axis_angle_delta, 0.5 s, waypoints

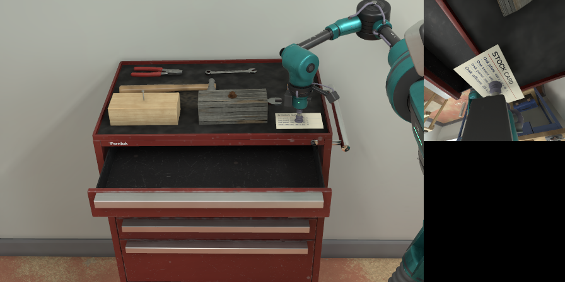R 305 -299 1004, 0 0 -100, -26 -97 0, 0. Camera 451 1037 1887, 6 -81 -58, -100 -5 -4

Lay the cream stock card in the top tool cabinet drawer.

position: 5.1 6.7 -1.2; rotation: 0.98 -0.02 -0.21 0.3
